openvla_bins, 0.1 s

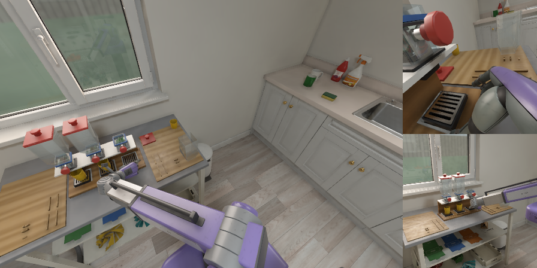R -423 181 969, -38 -3 92, 87 -35 35, 59, tips 15 -6 122, 15 100 120, 6 36 87, -8 31 79, -18 32 70. Base. Camera 874, 0 -71 -71

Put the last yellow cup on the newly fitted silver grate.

132 124 131 127 127 128 160 128 128 128 128 127 128 128 128 128 128 128 128 128 128 128 128 128 128
